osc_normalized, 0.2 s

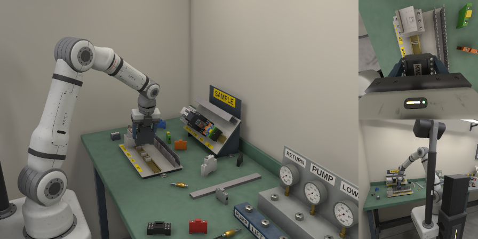R 491 274 983, -5 23 -97, 99 -12 -8, 72. Base. Camera 24 -1026 1595, 41 84 -37, 90 -44 -1

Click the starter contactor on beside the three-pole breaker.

[-0.005, 0.113, -0.100, 0.023, 0.038, 0.118, -0.08, 0.000, 0.000, 0.000]
